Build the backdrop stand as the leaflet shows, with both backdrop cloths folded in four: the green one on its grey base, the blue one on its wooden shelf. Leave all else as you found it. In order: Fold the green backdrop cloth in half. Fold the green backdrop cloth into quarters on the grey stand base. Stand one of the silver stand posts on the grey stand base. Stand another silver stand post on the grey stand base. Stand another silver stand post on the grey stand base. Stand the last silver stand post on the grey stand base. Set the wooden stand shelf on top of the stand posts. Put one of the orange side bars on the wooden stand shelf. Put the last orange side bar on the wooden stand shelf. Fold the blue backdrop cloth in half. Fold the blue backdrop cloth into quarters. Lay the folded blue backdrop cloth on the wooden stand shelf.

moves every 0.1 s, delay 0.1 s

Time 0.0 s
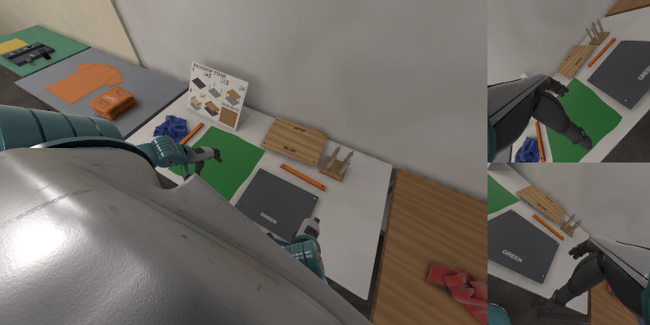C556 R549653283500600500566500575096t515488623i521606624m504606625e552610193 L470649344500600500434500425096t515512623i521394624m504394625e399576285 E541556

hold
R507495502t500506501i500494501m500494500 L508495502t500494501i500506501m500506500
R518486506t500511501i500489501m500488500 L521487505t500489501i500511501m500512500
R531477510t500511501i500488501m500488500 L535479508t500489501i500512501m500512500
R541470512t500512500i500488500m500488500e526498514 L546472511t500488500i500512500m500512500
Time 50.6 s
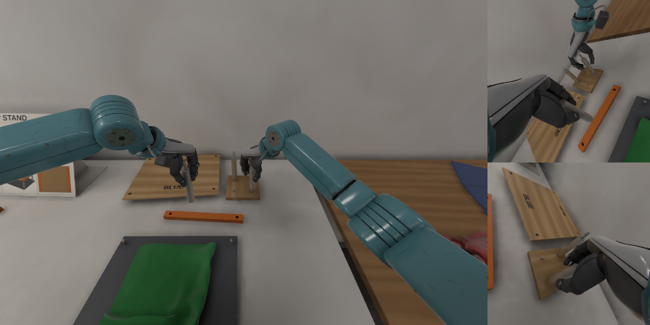C536 R510601373500600500441500581032t515524624i521571625m504570625e564566296 L466578341500600500459500409011t516467624i522440626m504441625e394539281 E500536

Rt500505500i500496500m500495500
Rt500504500i500496500m500495500
Rt500504500i500496500m500495500 Li498513495m500506497
Rt500504500i500496500m500495500
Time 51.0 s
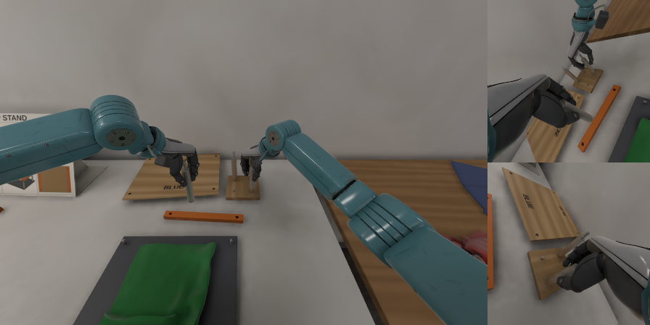C536 R510601373500600500441500581021t516529624i521566625m504565625e564566296 L466578341500600500459500409011t516467624i522440626m504441625e394539281 E500536

Rt500504500i500496500m500495500
Rt499499500i500496500m500499500
Ri500495500m500501500
Ri500495500
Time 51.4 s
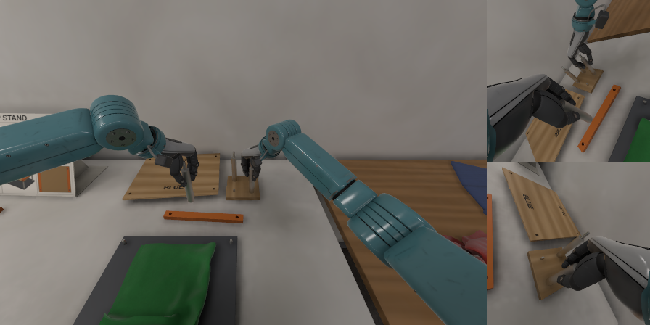C536 R510601373500600500441500581015t516531625i521561625m504561626e564566296 L466578341500600500459500409011t516467624i521440625m504442625e394539281 E500536

Ri500495500
Rt501506499i500499499m500498499
Rt501511497i499497498m500496498
hold
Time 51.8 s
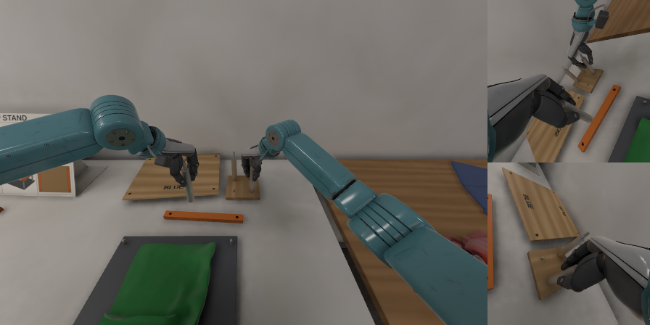C536 R510601373500600500441500581015t515530625i522557626m504562626e564566296 L466578341500600500459500409011t516467624i521440625m504442625e394539281 E500536

Rt501510497i499495498m500496499
Rt501511497i500493498m500495499
Rt501511497m500494498
hold
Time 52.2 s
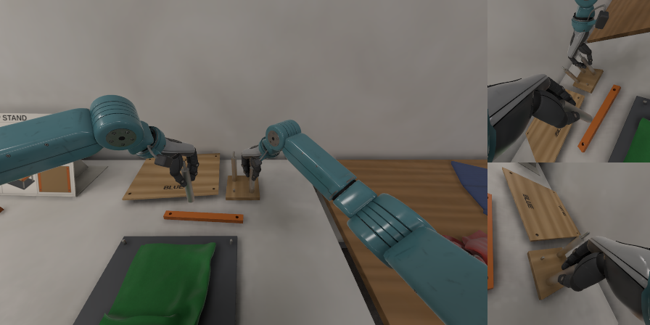C536 R510601373500600500441500581012t515533624i521558625m504561625e564566296 L466578341500600500459500409011t516467624i521440625m504442625e394539281 E500536

Rt501511497
R501496500
R501488500
R503479497
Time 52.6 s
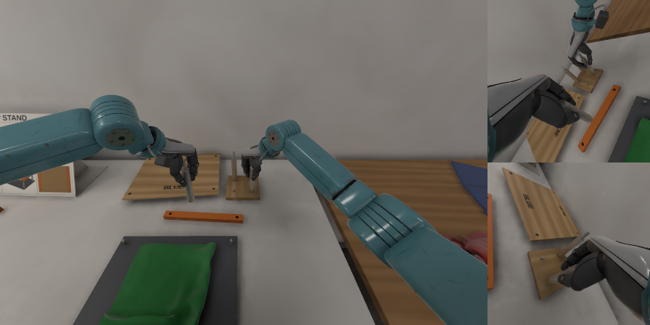C536 R510600373500600500441500581010t516533624i522556625m503561625e565566296 L466578341500600499459500409011t516467624i521440625m504442625e394539281 E500536

R507472492
R516470484t500513496i499493497m501494497
R525471475t500515495i499492497m501493497e535501497
R532476468499502500500t500516495i499491497m501492497
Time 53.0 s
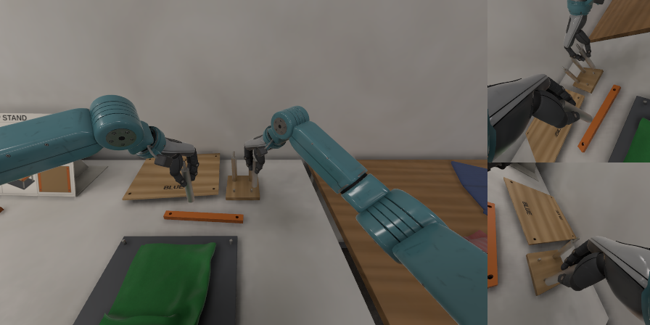C536 R514589370500600501441499581010t516533624i522556625m503561625e570564296 L466578341500600500459500409011t516467624i521440625m504442625e394539281 E500536

R536481464499505500500
R538485462499508500500
R539489460499509500500
R536492464498509499500
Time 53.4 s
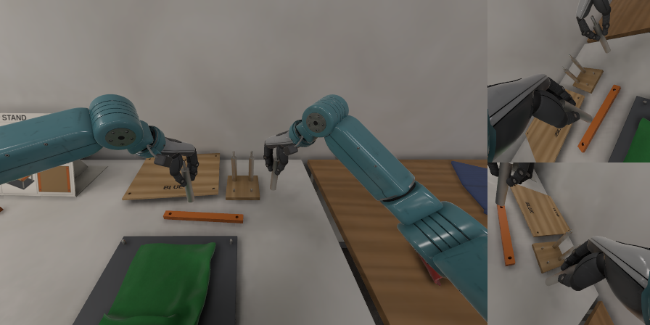C536 R528580355500600501447499585010t515534624i522556625m504561626e588568291 L466578341500600499459500409011t516467624i521440625m504442625e394539280 E500536

R529494471498508499500
R519496481499505500500
R509498491499502500500
hold
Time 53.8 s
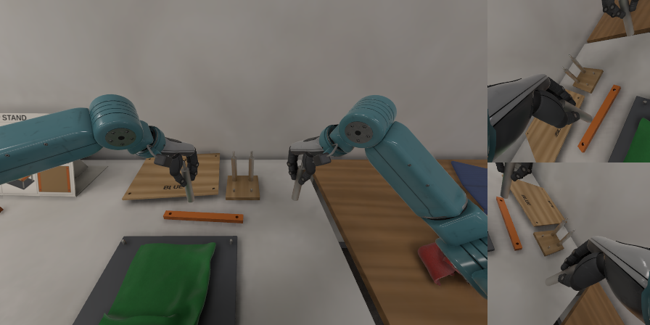C536 R541578342500600501456499590010t515534624i522556625m504561626e600570285 L466578341500600500459500409011t516467624i521440625m504442625e394539281 E500536

hold
hold
hold
B499501500
B497507500
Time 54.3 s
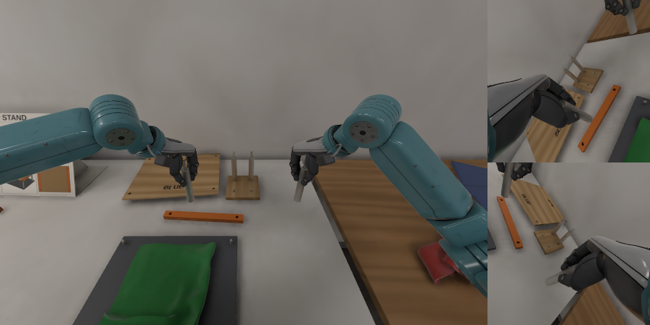C536 R541577342500600500457500590010t515534624i522556625m504561626e600570285 L466578341500600500459500409011t516467624i521440625m504442625e394539281 E500536

B492519500
B487532500
B483543500
B479550500
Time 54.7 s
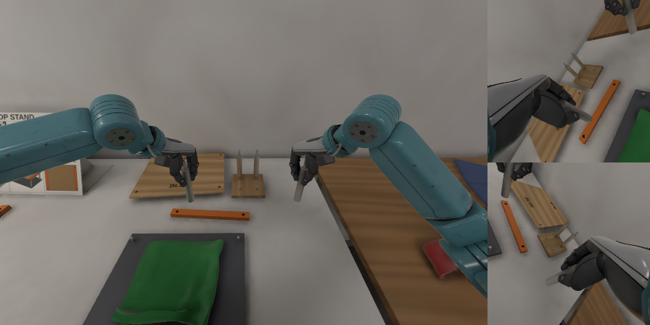C536 R541578342500600499457500590010t515534624i522556625m504561626e599570284 L466578341500600499459499409011t516467624i521440625m504442625e394538280 E500536

B477553500
B478553500
Rm501491496 B480550500
B482543501
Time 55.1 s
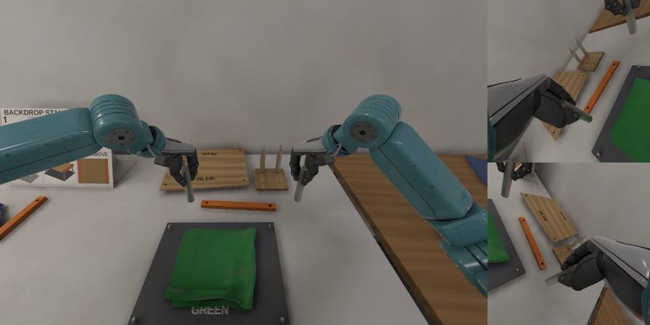C536 R541577342500600500457500590010t515534624i522556625m504561626e600570285 L466578341500600500459500409011t516467624i521440625m504442625e394539281 E500536

B486534501
B491522500
B496509499
R502501501
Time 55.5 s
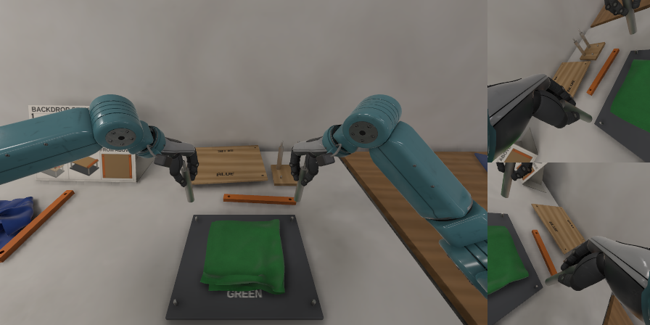C536 R542577342501600500457500590010t515534624i522556625m504561626e601570285 L467578341500600500458500409011t516467624i521440625m504442625e395539281 E500536

hold
hold
hold
hold
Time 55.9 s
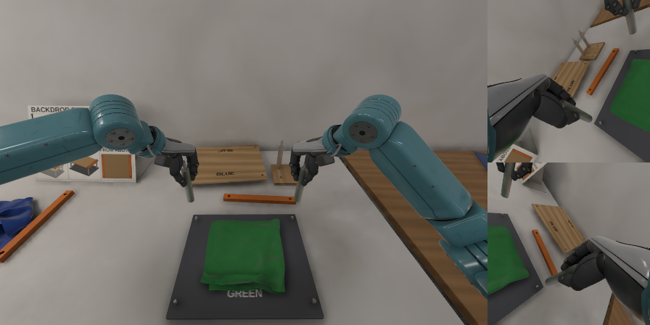C536 R541578342500600500457500590010t515534624i522555625m504561626e600570285 L466578341500600499459500409011t516467624i521440625m504442625e394539280 E500536

hold
R500508499 L500508500
R500517499501500501500 L501517499501500499500
R501525499501500502500 L502526499
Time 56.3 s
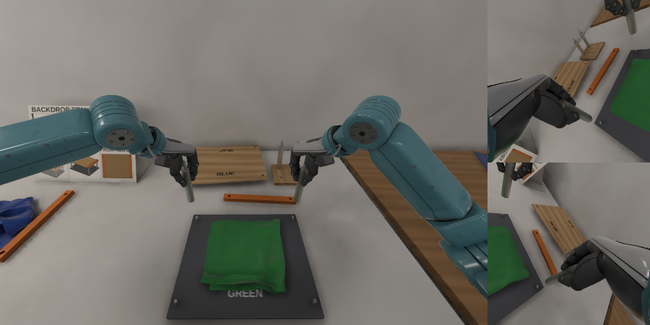C536 R541579342500600500457500590010t515534624i522555625m504561626e600571284 L466579341500600500459500409011t516467624i521440625m504442625e394539281 E500536

R501528498501500502500 L502529499501500498500t501482494m501505498
R501526498501500501500 L501526499501500498500
R500520498501500501500 L501521499501500499500
R500511499 L501512499
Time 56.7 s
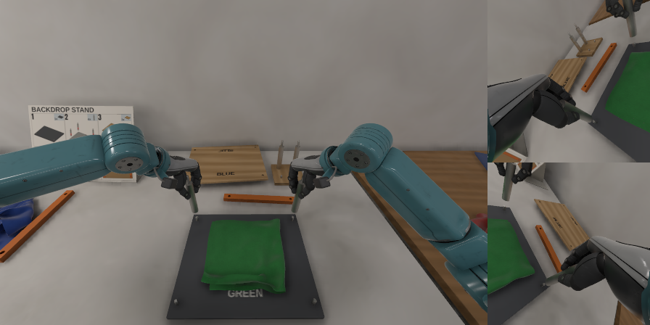C536 R542590341498600501457498590010t515534624i522555625m504561626e603577279 L467590341502600501459502409011t515467624i521440625m504441625e393545279 E500536

R500504500
hold
hold
hold
R500502500501500500500 L500501500
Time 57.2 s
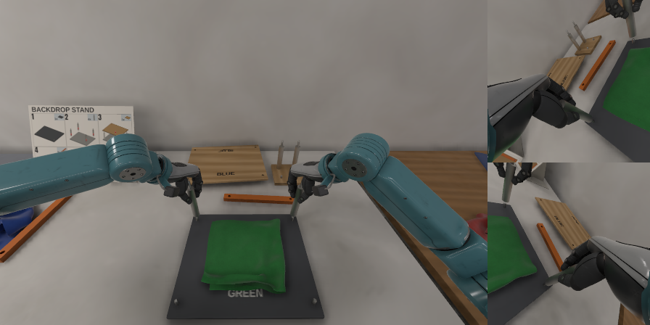C536 R541593341497600502457497590010t515534624i522555625m504561626e603579278 L467593340502600501459502409012t515467624i521440625m504441625e393547279 E500536

R500504500 L500503500
R500505500 L500505500
R500505500i499493497m501490495 L500505500
R500506500 L500506500
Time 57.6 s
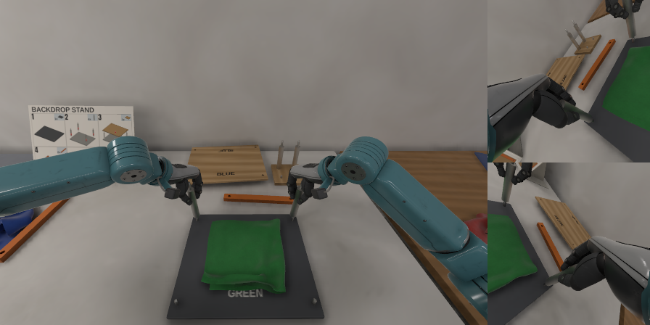C536 R541595341497600502457497590010t515534624i522555625m504561626e603580277 L467595341502600501459502409012t515467624i521440625m504441625e393548279 E500536

R500506500 L500506500
R500506500 L500505500
R500506500 L500505500
R500505500 L500506500
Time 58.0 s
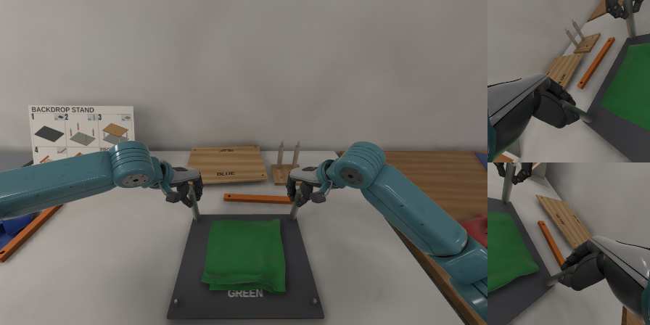C536 R541597341497600502457497590010t515533624i521555625m504561625e603581276 L467597341502600501459502409012t515467624i521440625m504441625e393549279 E500536

R500505500 L500506500
R500506500 L500505500
R500506500 L500505500
R500504500 L500505500
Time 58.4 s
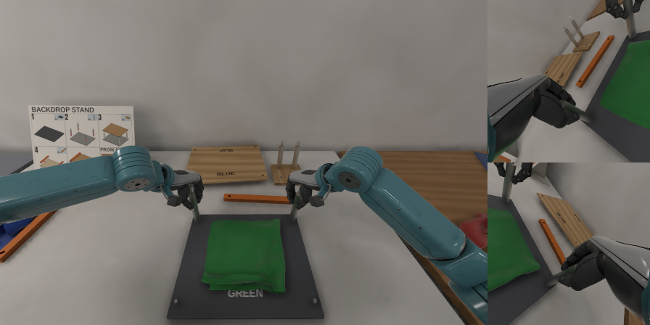C536 R541600341497600502457497590010t515533624i521555625m504561625e603582275 L467600341502600501459502409012t515467624i521440625m504441625e393550279 E500536

R500502500
hold
hold
Rt500513496i499494498m500492496 Lt501485495i499511496
Rt500506498i500498499m500497498 Lt501494498i500505498m500502499
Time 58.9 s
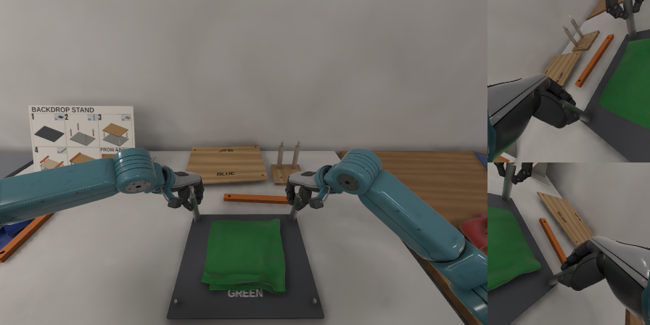C536 R541601341497600502457497590010t515533624i521555625m504561625e604582275 L467601341502600501459502409012t515467624i521440625m504441625e393551279 E500536

Rt500499500i500501500m500501500 Lt500501500i500499500m500499500
Rt500499500i500501500 Lt500501500
Rt500498500i500502500m500501500 Lt500501500i500498500m500498500
Rt500498500i500502500m500502500 Lt500502500i500498500m500498500
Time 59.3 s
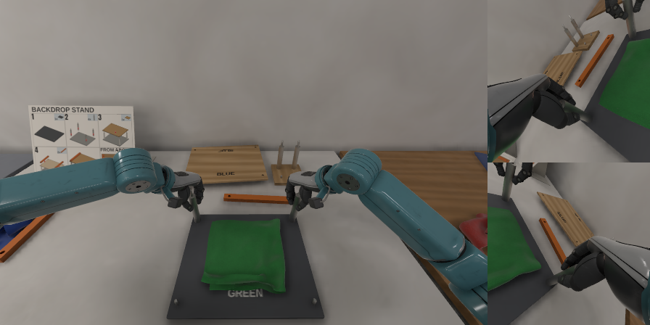C536 R541601341497600502457497590013t515531624i521557625m504562625e604582275 L467601341502600501459502409015t515469624i521438626m504440626e393551279 E500536

Rt500496500i500505500m500504500 Lt500504500i500496500m500495500
Rt500492500i500511500m500508500 Lt500509500i500491500m500490500
Rt500494500i500511501m500506500 Lt500506500i500493500
Lm500495500
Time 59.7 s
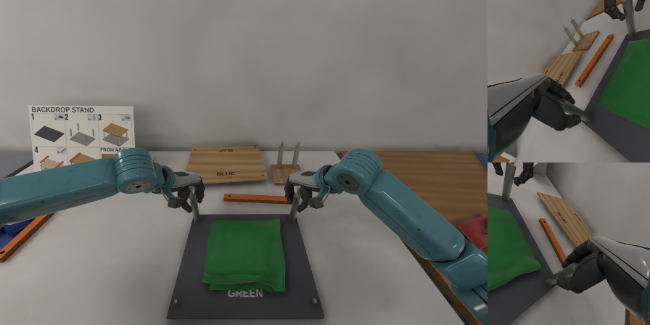C536 R541601341497600502457497590026t515526624i522565625m504568625e604582275 L467601341502600501459502409028t515475624i521432626m504433626e393551279 E500536

hold
hold
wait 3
R500490500 L500490500e500492501
R500476500 L500476500e499485501
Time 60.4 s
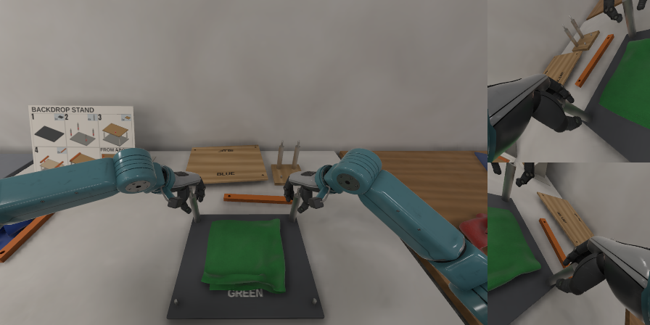C536 R541601341497600502457497590031t515524624i522570626m504570625e604582275 L467601341502600501459502409032t515477624i521429626m504430626e393551279 E500536

R500463500 L502463500
R501457501 L505457502
R503460504500501500500 L516462508500499500500
R505468507499502500500 L529471516500498501500
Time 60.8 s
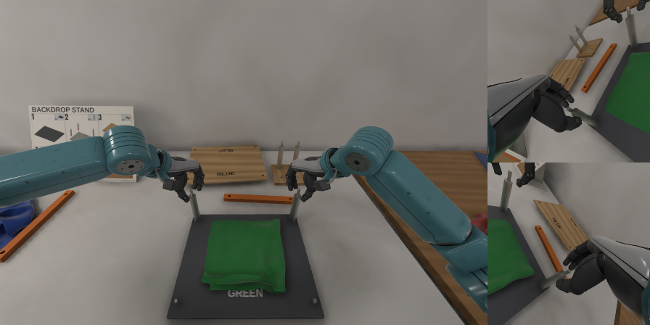C536 R542587342497600503457496590031t515524624i522570626m504570625e603576280 L468587341503600502459503409032t515477624i521429626m504430626e394544280 E500536

R507479510499503500500 L542482523500497501500
R509486513499504499500 L551491528500496501500e551490529
R510489514499504499500 L556495530500496501500e559491527
R510490514500504499500 L557495530500496501500e564493522
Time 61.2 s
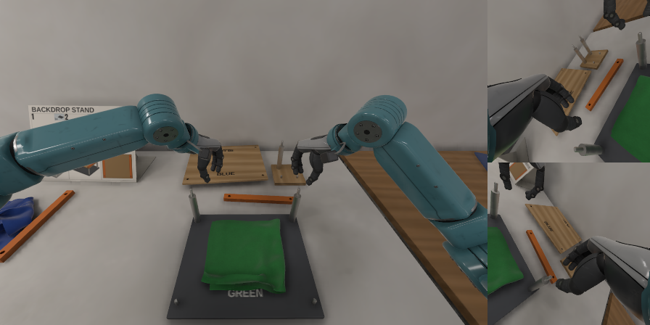C536 R544576345498600501461498592031t515524624i522570626m504570625e601570284 L485578350501600501462501407032t515477624i521429626m504430626e411539291 E500536

R509490513500504499500 L556496530500496501500e568495516
R509490513499504499500 L554496530501496500500e569494509
R508492512499503499500 L547497526501497500500
R506493509500503500500 L537498521501498500500
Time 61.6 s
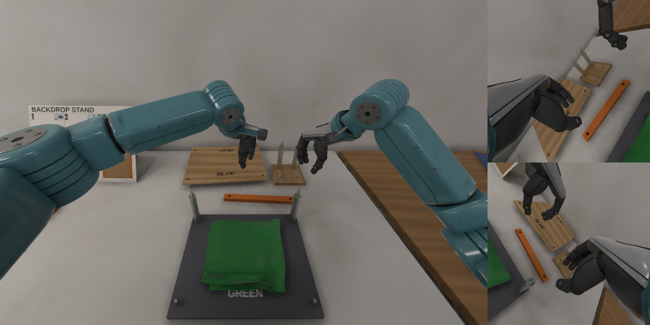C536 R548572351499600500466500594031t515524624i522570626m504570625e599565287 L508576363500600500468500405032t515477624i521429626m504430626e440536299 E500536

R503496505 L522499513
L508499505502499500500
hold
R500500500
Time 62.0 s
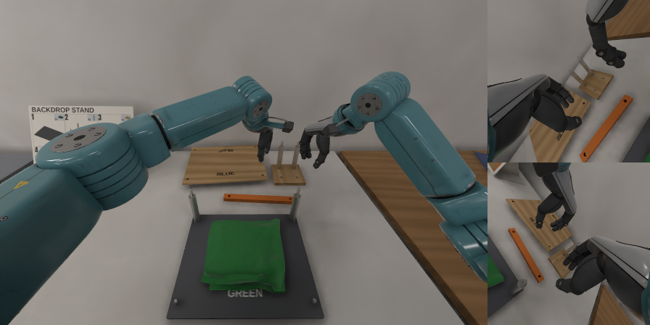C536 R550570354499600500469500595031t515524624i522570626m504570625e599564288 L519575369500600500470500405032t515477624i521429626m504430626e456535298 E500536

L500501501500500500500
hold
hold
R501500500
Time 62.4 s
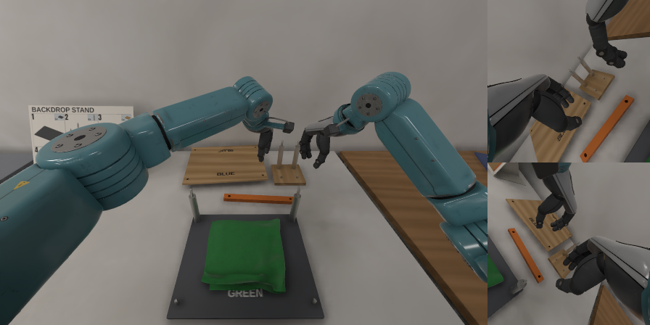C536 R550570354499600500469500595031t515524624i522570626m504570625e599564288 L519576369500600501470500405032t515477624i521429626m504430626e456535298 E500536

hold
hold
hold
B502498500
B510494500
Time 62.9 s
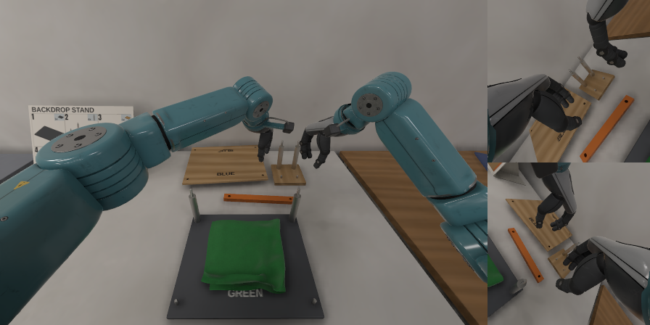C536 R551570354499600500469500595031t515524624i522570626m504570625e599564288 L519576369500600501470500405032t515477624i521429626m504430626e456535298 E500536

B522487500
R501502503 L501502502 B534480499
B543475499
B548473499
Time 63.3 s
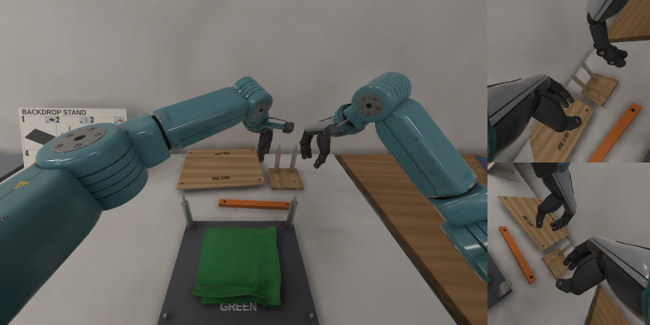C536 R551570354499600500469500595031t515524624i522570626m504570625e599564288 L519575369500600501470501405032t515477624i521429626m504430626e456535298 E500536

B549472499
B547473499
B541476500
B532481500
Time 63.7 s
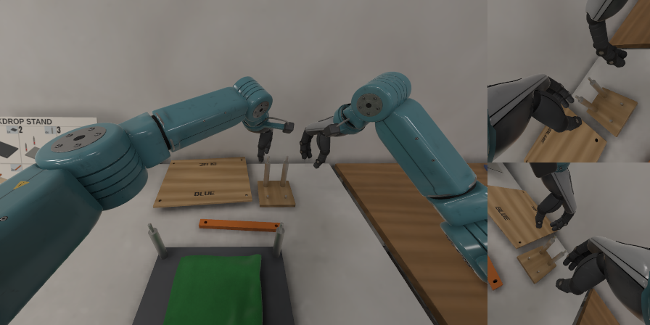C536 R551570354499600500469500595031t515524624i522570626m504570625e599564288 L519576369500600500470500405032t515477624i521429626m504430626e456535298 E500536

B521488500
B508495500
hold
hold
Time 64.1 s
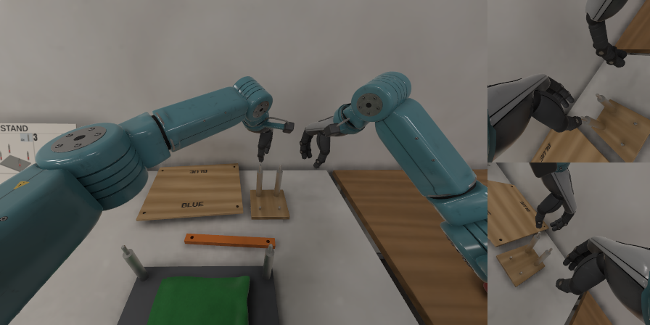C536 R550571354499600500469500595031t515524624i522570626m504570625e599564287 L519576368500600500470500405032t515477624i521429626m504430626e456535297 E500536

hold
hold
hold
hold
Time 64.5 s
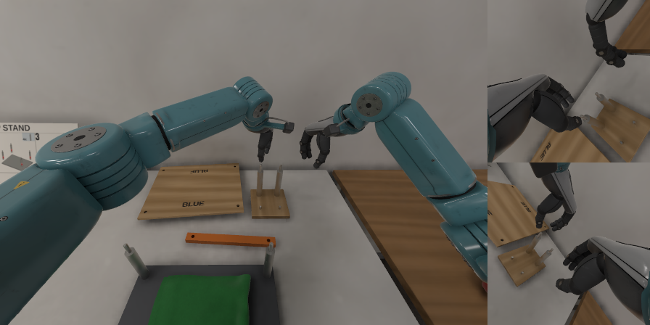C536 R550570354499600500469500595031t515524624i522570626m504570625e599564288 L519576369500600500470500405032t515477624i521429626m504430626e456535298 E500536

hold
hold
L499510500
L497520501
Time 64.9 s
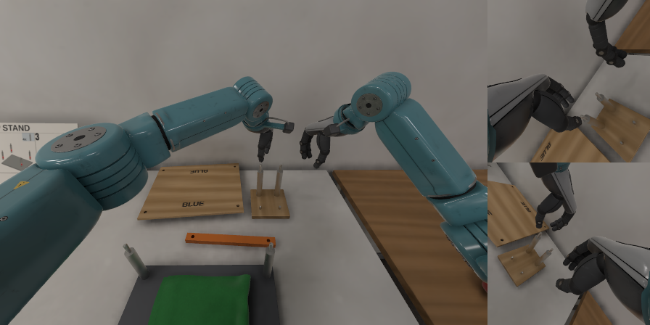C536 R551570354499600500469500595031t515524624i522570626m504570625e599564288 L519576369500600501470500405032t515477624i521429626m504430626e456535298 E500536

L497528501
L499531501499500500500
L500533500
L500534500
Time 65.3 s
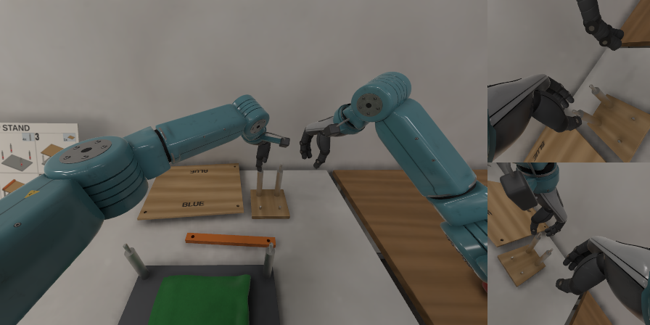C536 R551570354499600500469500595031t515524624i522570626m504570625e599564288 L518586369500600500470500405032t515477624i521429626m504430626e455541298 E500536

L500531500
L500525500
L500514499
L500505499
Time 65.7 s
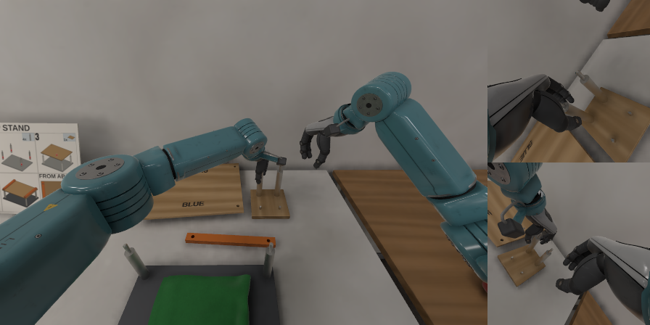C536 R551570354499600500469500595031t515524624i522570626m504570625e599564288 L518599369500600500470499405032t515477624i521429626m504430626e455548298 E500536

hold
hold
Lt500495500i500506500m500506500
hold
Lt500495500i500506500m500506500
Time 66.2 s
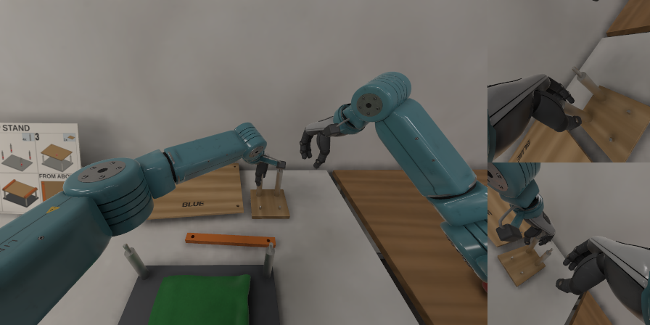C536 R551570354499600500469500595031t515524624i522570626m504570625e599564288 L518601369500600500470500405028t515475624i521432626m504432626e455549298 E500536

Lt500495500i500506500m500506500
Lt500496500i500506500m500506500
Lt500496500i500506500m500506500
Lt500501500m500506500
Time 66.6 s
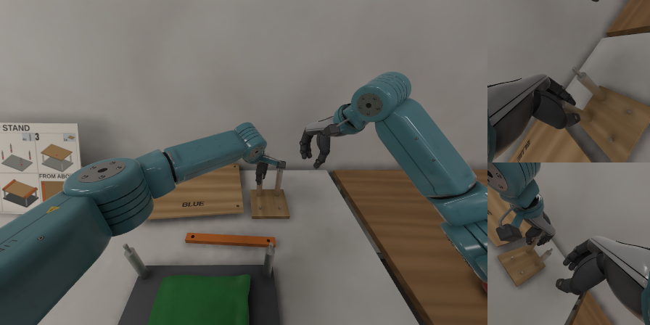C536 R551570354499600500469500595031t515524624i522570626m504570625e599564288 L518601369500600500470500405016t515470625i521439626m504440626e455549298 E500536

Lt500499499m500501499
Lt501491498i499506498m500502499
Lt502482495i499509497m501503498
Lt502479493i499512495m501505497
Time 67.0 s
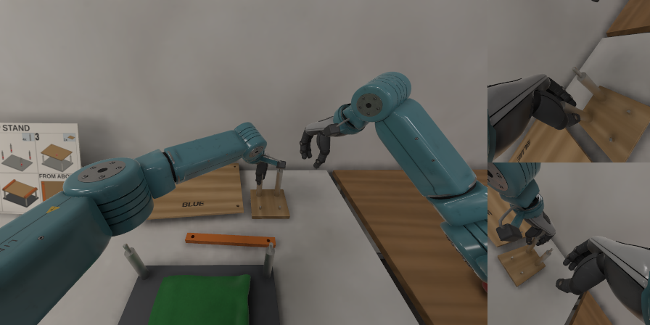C536 R551570354499600500469500595031t515524624i522570626m504570625e599564288 L518600369500600500470500405014t515470624i521441626m504442626e455549298 E500536

Lt502481494m501506497
Lt502481494i499513495m500507497
hold
hold
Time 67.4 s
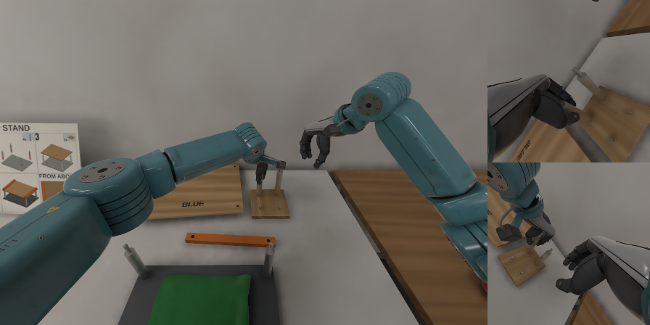C536 R551570354499600500469500595031t515524624i522570626m504570625e599564288 L518601369500600500470500405012t515468624i521441626m504442625e455549298 E500536

L500492500
L499483500e497488501
L495474498e490483502
L489468494
